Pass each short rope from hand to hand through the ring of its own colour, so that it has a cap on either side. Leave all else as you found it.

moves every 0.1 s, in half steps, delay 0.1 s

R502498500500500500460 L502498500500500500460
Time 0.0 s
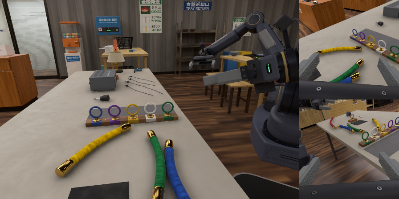C520 R569541500464519409408511539110e647486524 L537527359416530546553521582110e620464385

R491502488505498503460 L495508503497504497460
R476506469514496505460 L484522510492508492460
R458512444523492509460 L471538517488514484500
R444516429529488512464 L462548523483520479500
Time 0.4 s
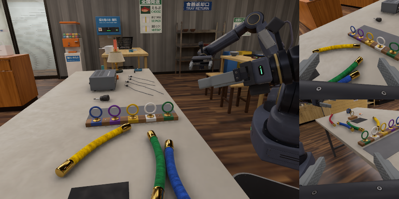C520 R566542496465524409407506537083e646485523 L534530361420535548557522579105e619464384

R436518420534486513500 L456556525480524478460
R434518419534486513500 L455558527480524476471
R432518421534488515500 L457558526480524476500
R435520425534488515500 L459554526478522476500
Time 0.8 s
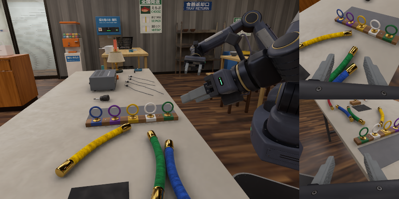C520 R552547480471542414404490527054e637485517 L524542366436555554573521565054e614465374

R437518424536488514500 L460554524480522476500
R435518423536486514500 L458554524480524476500
R435518425534488513500 L458554522480522476500
R433518425534488515500 L456554525478522476500
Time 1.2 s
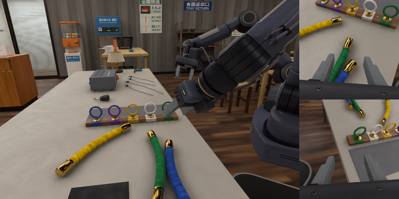C520 R537551464474560424404475513054e626485507 L515554371457572555586515548054e604468363

R433516425534488515500 L458554524478524476500
R433516425534486515500 L460552524478524476500
R439516432532488513500 L464548521481520480500
R450512446525492511500 L471538517486516483500
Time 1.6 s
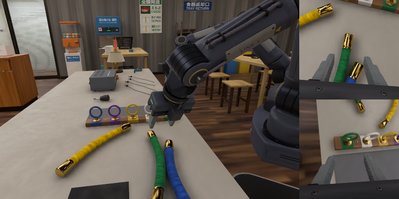C520 R523555448475575438407465496054e614488492 L506566377480585548595505531054e589476352

R469506466516496507500 L482524510489510490500
L493508506495504495500
R502498500500500502500
hold
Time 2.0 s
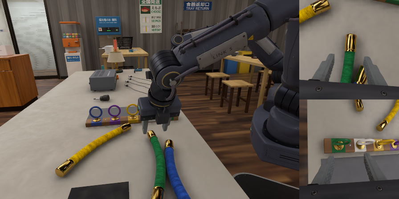C520 R517556442473579445408462489054e609491483 L503571379489589544597499525054e579482351

R502498500
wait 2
L504496501
hold
L504496499
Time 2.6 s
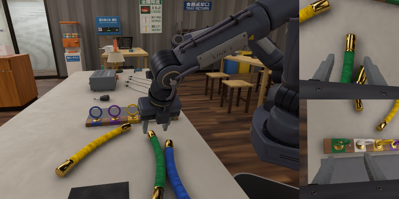C520 R517556442473579445408461489054e609491483 L503570378489589544597500525054e579482351

hold
hold
L502514501500502500500
L503530503
